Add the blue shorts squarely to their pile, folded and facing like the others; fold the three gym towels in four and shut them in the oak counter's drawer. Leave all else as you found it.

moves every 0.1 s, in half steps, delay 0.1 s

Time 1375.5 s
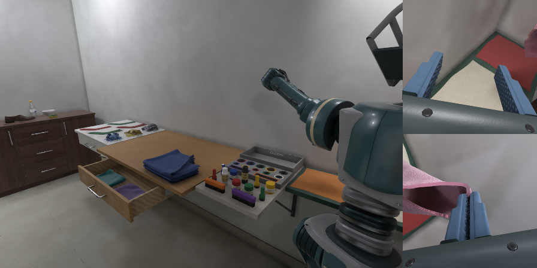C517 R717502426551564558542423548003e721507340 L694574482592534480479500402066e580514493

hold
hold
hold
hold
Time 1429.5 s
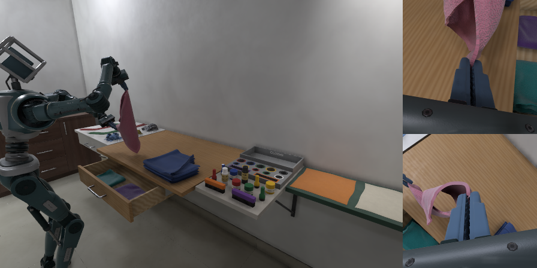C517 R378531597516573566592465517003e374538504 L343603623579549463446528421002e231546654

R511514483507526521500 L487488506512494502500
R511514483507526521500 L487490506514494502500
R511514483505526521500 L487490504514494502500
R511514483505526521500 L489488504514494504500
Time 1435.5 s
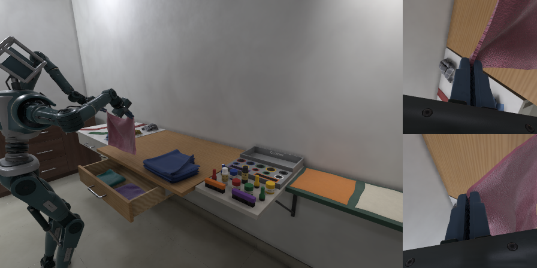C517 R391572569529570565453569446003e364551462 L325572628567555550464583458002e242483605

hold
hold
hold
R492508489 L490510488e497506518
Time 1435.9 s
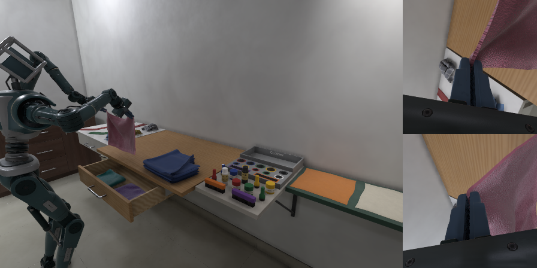C517 R391572569529570565453569446003e364551462 L325572628567555550464583458002e242483605

R481516475 L479520479e495512536
R478520470500502500500 L474522474e496516542
R480522473 L475522476500502500500e498518540
R482524473 L477526478e502522541
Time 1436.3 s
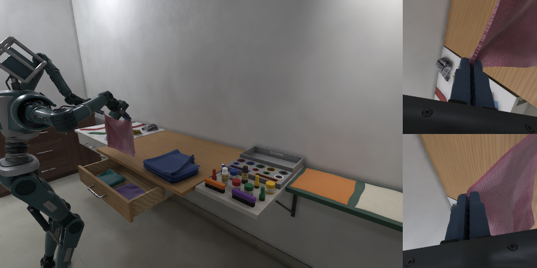C517 R388575564529570565452570446003e360550457 L321576623567555550464583458002e241485611

R481522475 L479526479e507524537
R483520477498500500500 L481524479e511520524
R485520478 L483522481e515514508
R485522480 L483522481e518510503
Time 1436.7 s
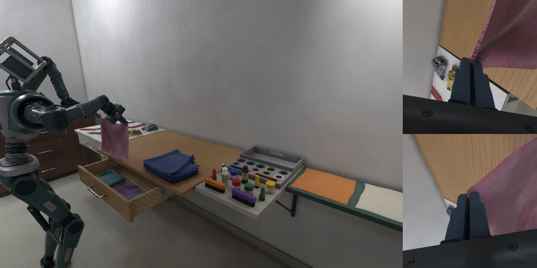C517 R384580559529571564453569446003e356548451 L316581619567555549463583458002e242490618

R487522482 L484522484500500502500e520510501
R488524484 L486524486
R488524486 L488526486
R488526486 L488528486
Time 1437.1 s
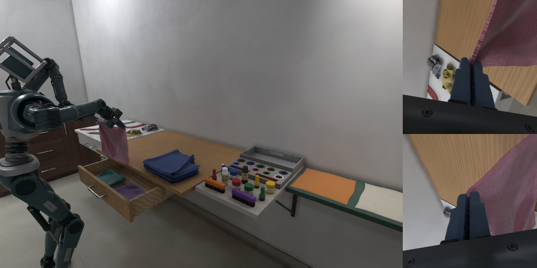C517 R381585555529571564452569446003e352546447 L313586615567555549463583458002e246492619

R488526486 L488528486
R488524486 L488528486
R490522488 L490524488
R493518493 L493518493
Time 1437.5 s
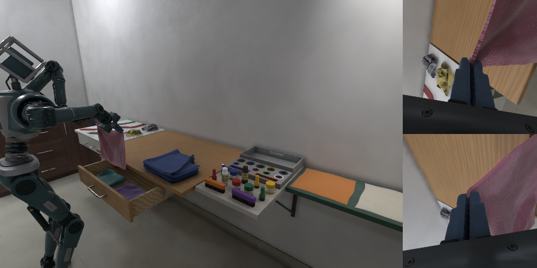C517 R378590552529571564452569446003e349544444 L310592612567556549463583458002e252496619

R497514495 L496514497502500500500
R502510502 L502510502
R507506509 L509506507
R516504516 L516504516
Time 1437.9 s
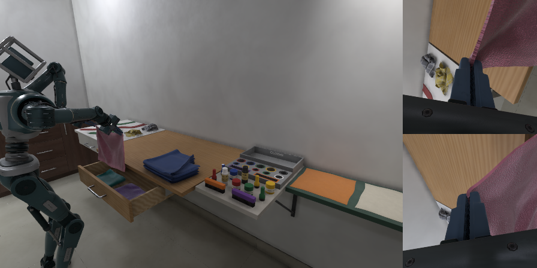C517 R378593552529571564452569446003e348544444 L310595612567555550463583458002e256499619

R521502523 L521502525
R526502530 L524502532
R530502533 L528502532e485514530
R531502535 L529502535e481526544
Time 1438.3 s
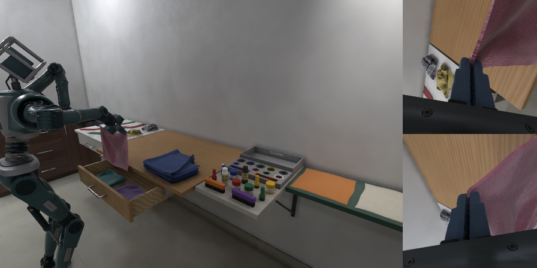C517 R383594558529571564452569446003e353546448 L315595618567555550463583458002e255500620

R531500537 L531502537e481530546
R529502535 L529502535e481530544
R528502532 L528504530e484532540
R526504530 L526506530e484534538
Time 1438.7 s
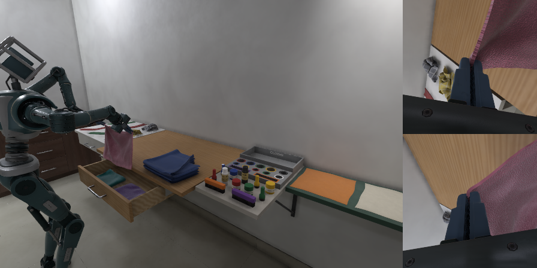C517 R389594565529571564452569445003e359551455 L322596625567555550463583458002e251506630

R526506528 L524508528500500500500e487536536
R524510528 L522510528e489538533
R524514528 L523514526e489538533
R524516528 L523516526e492540527
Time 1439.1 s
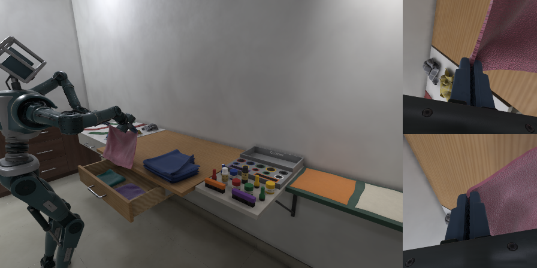C517 R395596572529571564452569445003e364554462 L327597631567555550463583458002e248513637

R524516526 L522518528498500502500e497530518
R524518526 L523518526e501518510
R523520526498502500500 L523518524
R523522526 L521520523
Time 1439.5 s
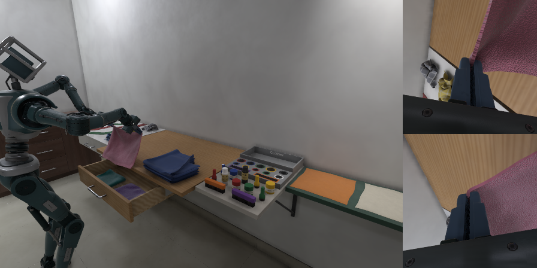C517 R400600577529571564452569445003e367557468 L332601637566557549462582457002e248520641

R523520526500500502500 L521518525
R521520523 L519520523
R519520521 L519520521
R519522521 L517522521
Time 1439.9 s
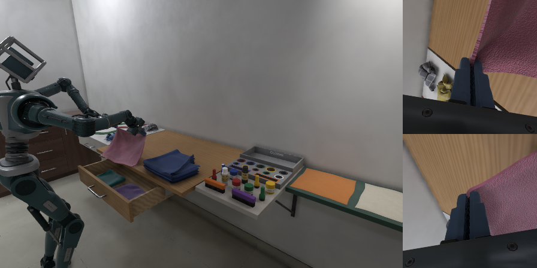C517 R405604583529572564452568445003e369561475 L337606642566556549462582457002e250524642

R519524521498500500500 L517522521500500502500
R519526521 L517524521
R517526521 L517524521
R517526521 L517526519500502500500
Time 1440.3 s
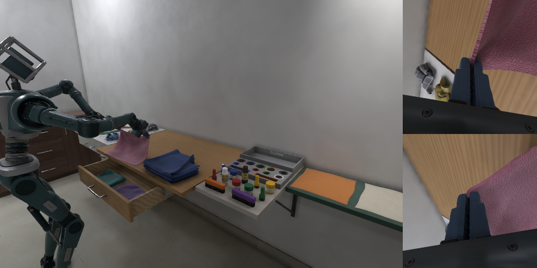C517 R409610587528572563452568444003e371564481 L341611647566557549461581456002e252528642

R517528519500502502500 L515526518
R518528517 L515528518
R514526516 L514528516498500500500
R509518509e502500512 L509516509
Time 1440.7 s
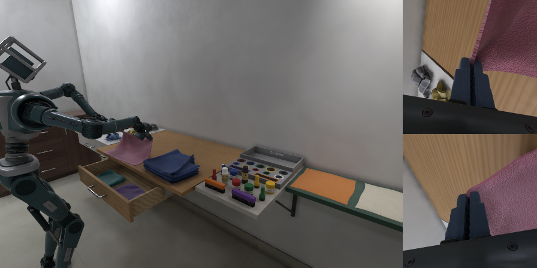C517 R413616591528572563451567445003e372567487 L344617651566558548461581456002e254534642

L502504502500500500500
hold
hold
hold
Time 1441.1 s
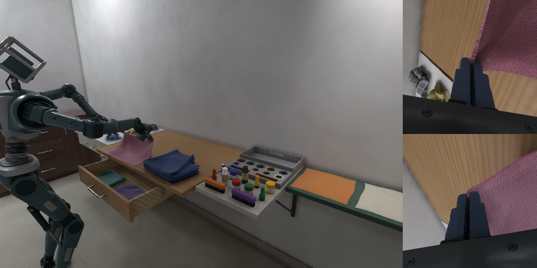C517 R414617592528572563451567445003e372567488 L345618651566558548461581456002e255536642

hold
R500500500
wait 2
L503500507
R500500502 L506500511
R502500502 L508500511
L509500509
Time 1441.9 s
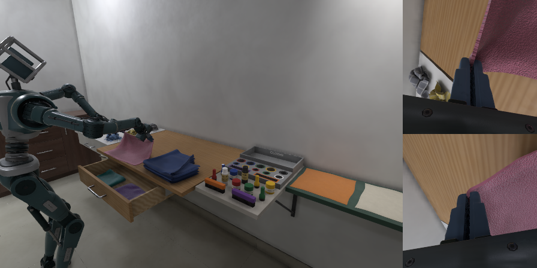C517 R414617592528572563451567445003e372567488 L346618652566558548461581456002e255536642

R502500500498498500500 L509500509
L509500509
R500500502500500502500 L508500511502498500500
R500500502 L509500509
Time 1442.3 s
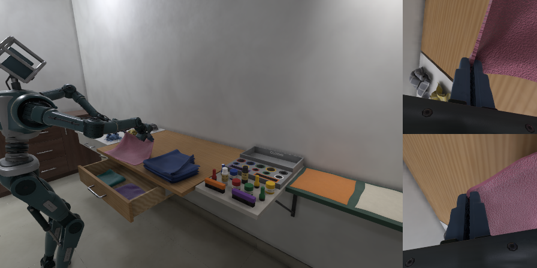C517 R414617593528573562451567444003e372567489 L347618654566558548461581456002e256536642

L505500507
L502500502
hold
hold
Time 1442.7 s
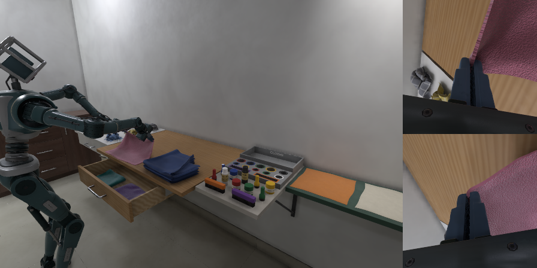C517 R414617593527573563451567444003e372567489 L349618656565558549461581456002e257537641

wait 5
R495506493 L493504491
R490510484 L487508480
R489512480 L483510475
R489512480 L484512473500502502500e488514510
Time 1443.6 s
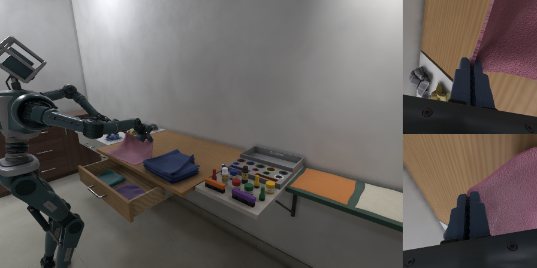C517 R413618592527573563451566444003e372567488 L348619655566558549461581456002e257537641

R488514482 L483512475e484524516
R488514482 L483512477500500500500
R489514480 L483512475
R487516478 L484514473
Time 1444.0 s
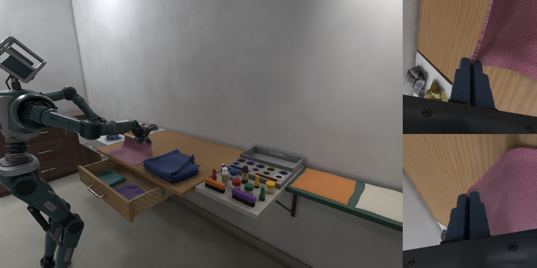C517 R410621587528573563451567444003e371567484 L344621649565558548461581456002e254540644

R487516478 L482516473
R487514480 L481516475
R485516478500500500500 L481516475498500502500
R485516478 L482516473
